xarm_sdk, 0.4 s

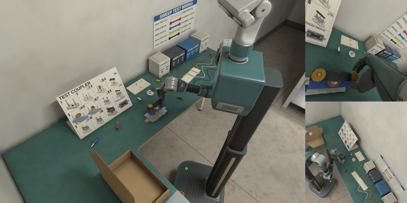R 394 -202 134, -1 0 -100, 58 -82 -1, 31, tips 14 22 124, 24 68 126, 6 69 125, -10 43 56, -22 42 51. Base. Camera 167 746 1113, 20 -66 -72, -96 -29 0
arm.set_servo_cartesian([393.8, -201.5, 133.7, -179.6, 0.1, 35.2])
arm.set_gripper_position(276)
arm.move_thumb(13.8, 22.1, 124.5)
arm.move_index(24.0, 67.6, 125.5)
arm.move_middle(5.6, 68.8, 125.2)
arm.move_ring(-10.4, 42.7, 56.1)
arm.move_little(-22.0, 41.8, 50.9)
base.move(0.0, 0.0, 0.0)

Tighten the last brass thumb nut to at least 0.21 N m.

arm.set_servo_cartesian([391.7, -201.0, 133.9, -179.9, 0.1, 85.5])
arm.set_gripper_position(354)
arm.move_thumb(15.3, 19.2, 124.5)
arm.move_index(24.0, 73.1, 125.5)
arm.move_middle(6.6, 74.1, 125.2)
arm.move_ring(-10.3, 39.3, 64.2)
arm.move_little(-20.7, 38.0, 57.5)
